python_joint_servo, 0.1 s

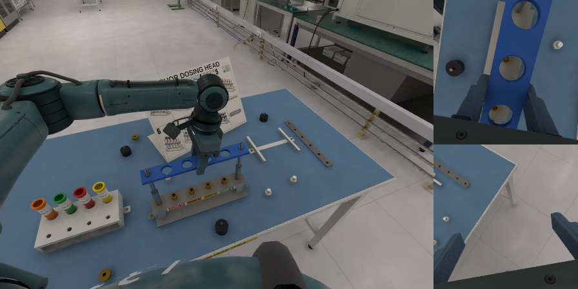R joints 40 81 -18 122 75 -92 -137, 433 -399 365, 49 -9 -87, -17 -99 0, 110. L joints 82 33 -90 97 84 -98 9, 441 155 189, -12 17 -98, 82 57 0, 42. Torso joints 479. Base. Head 14 45. Camera 109 20 610, 69 17 -70, 24 -97 0
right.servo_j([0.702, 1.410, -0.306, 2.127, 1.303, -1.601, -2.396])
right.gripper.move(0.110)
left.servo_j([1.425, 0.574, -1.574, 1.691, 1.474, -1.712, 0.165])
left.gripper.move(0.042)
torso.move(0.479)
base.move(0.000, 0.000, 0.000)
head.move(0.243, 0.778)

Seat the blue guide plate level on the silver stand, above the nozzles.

right.servo_j([0.701, 1.411, -0.306, 2.127, 1.303, -1.600, -2.396])
left.servo_j([1.422, 0.573, -1.576, 1.690, 1.470, -1.709, 0.164])
left.gripper.move(0.032)
head.move(0.242, 0.778)
